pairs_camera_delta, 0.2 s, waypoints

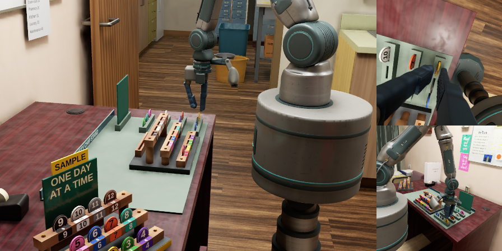R 44 -68 1746, -3 94 35, 99 8 -12, 13. Base. Camera 616, 3 -94 -35

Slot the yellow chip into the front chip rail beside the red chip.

position x=+0 y=+2 z=+0 rotation rx=+0.0 ry=-0.2 rz=-0.1 | base forward=+0 left=+0 turn_left=+0.0
